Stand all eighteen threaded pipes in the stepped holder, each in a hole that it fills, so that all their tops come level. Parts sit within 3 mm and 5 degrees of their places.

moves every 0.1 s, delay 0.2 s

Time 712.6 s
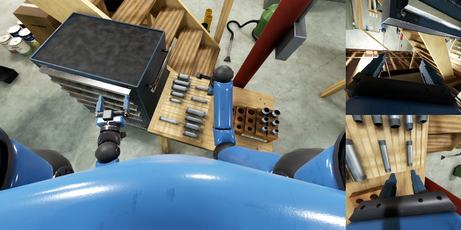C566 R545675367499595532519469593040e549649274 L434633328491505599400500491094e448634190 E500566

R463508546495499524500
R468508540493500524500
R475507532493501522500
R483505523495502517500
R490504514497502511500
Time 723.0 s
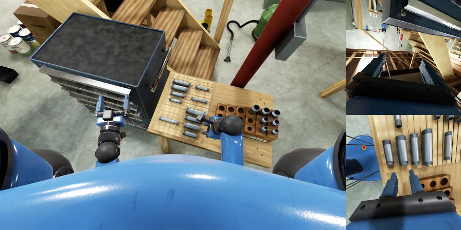C566 R535679307479595524524481595033e552649218 L434633328491505599400500491094e448634190 E500566

R486506495494501516500
R493504498496501508500
R497502499
R499501500500500501500
hold
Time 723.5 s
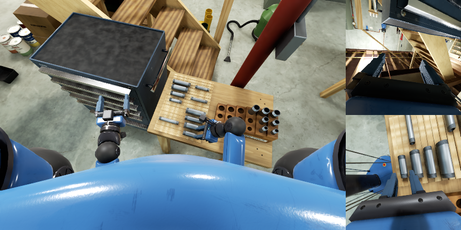C566 R526682303452587514528500596033e548648217 L434633328491505599400500491094e448634190 E500566

hold
hold
R494503502
R487507503
R486513503
R489518503
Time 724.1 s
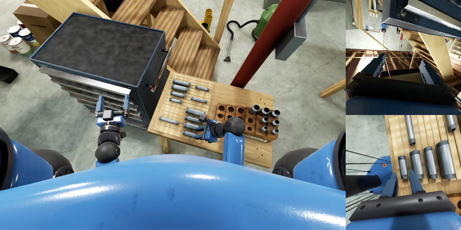C566 R525683303452586514528500596033e548648217 L434633328491505599400500491094e448634190 E500566

R494518502
R498515501
R499510500
R500506500
R500503500
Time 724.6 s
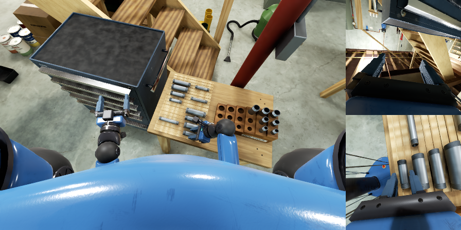C566 R520692305452587514528500596033e551648217 L434633328491505599400500491094e448634190 E500566

R500501500
hold
R500500500500500500482
hold
hold
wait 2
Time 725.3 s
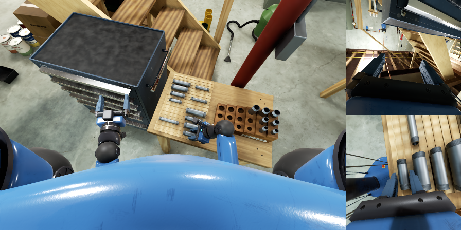C566 R520694305452587514528500596033e551648217 L434633328491505599400500491094e448634190 E500566

hold
hold
R500499500
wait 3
R501493500
R502486501500500499500
R505479501501500493500
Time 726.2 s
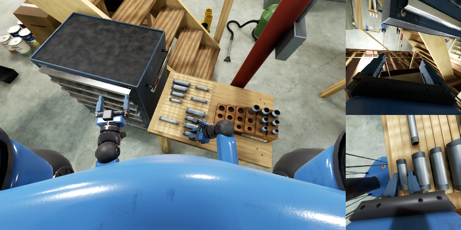C566 R520693305452587514528500596026e551648217 L434633328491505599400500491094e448634190 E500566

R512474502503500486500
R524472505504500481500
R536474507505501477500
R543479508504502474500
R546483509503502473500
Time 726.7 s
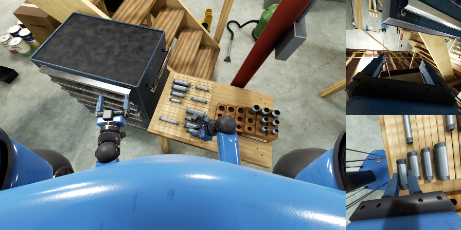C566 R526682306469593518527491596026e553649220 L434633328491505599400500491094e448634190 E500566

R548485510503502474500
R549487509502503474500
R550489509500503474500
R550491509498503474500
R550492509497503474500
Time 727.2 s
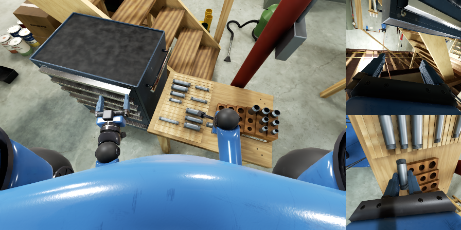C566 R551672311517595525522472594026e554651226 L434633328491505599400500491094e448634190 E500566

R551492509496503474500
R551493509495502475500
R551494509493502475500
R547496508492501475500
R540498506492500475500
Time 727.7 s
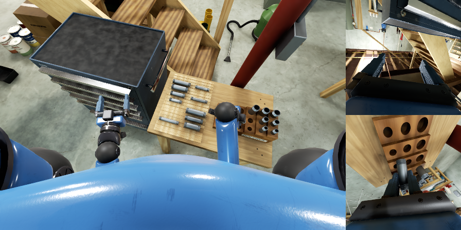C566 R579668316560578518512470594026e551652232 L434633328491505599400500491094e448634190 E500566

R529500504493500480500
R519502502495500486500
R510503501497500492500
hold
R501501500
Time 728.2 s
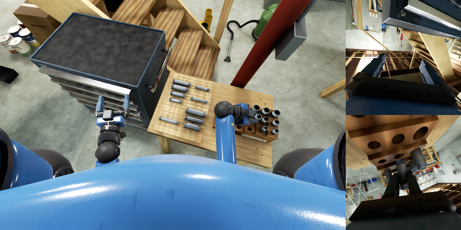C566 R598667319586551508503479598026e550653236 L434633328491505599400500491094e448634190 E500566

hold
R500500500
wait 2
R500502500
R500504500501500499500
R500505500
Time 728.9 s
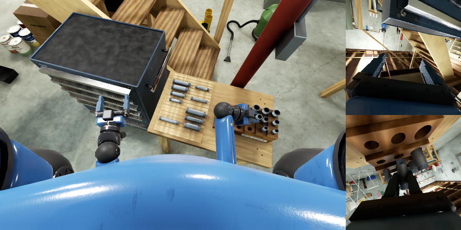C566 R599668320587549508503480598026e550653236 L434633328491505599400500491094e448634190 E500566

R500505500
R500505500
R499505499
R499505498
R500505499498499500500
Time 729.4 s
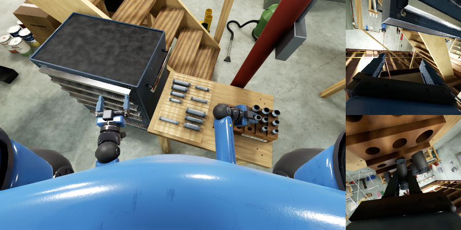C566 R599670320587548508503479598026e550653236 L434633328491505599400500491094e448634190 E500566

R500504501495500500500
R500504501493500500500
R500504502493500501500
R500503502492500501500
R500503502492500500500
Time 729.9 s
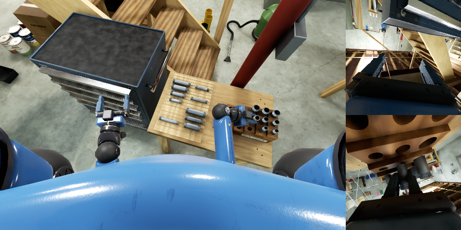C566 R599673320587548506502484599026e550653237 L434633328491505599400500491094e448634190 E500566

R500504502494500500500
R500504502495500500500
R500503502495500500500
hold
hold
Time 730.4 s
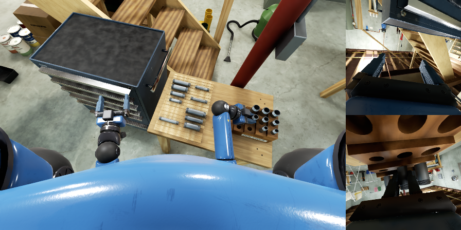C566 R599675321587549500502496600026e550653242 L434633328491505599400500491094e448634190 E500566

R500502500500500501510
R500501500500500501509
R500500500
hold
R500499500
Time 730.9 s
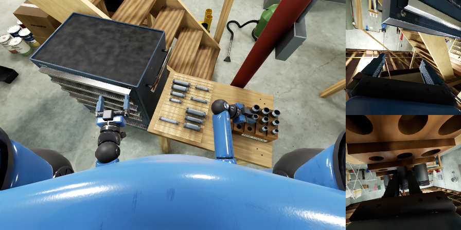C566 R599676322587549498502500600026e550653243 L434634328491505599400500491094e448634190 E500566

R499497500
R494495500
R488493501501500501500
R480492504504501506500
R473492507508501512500
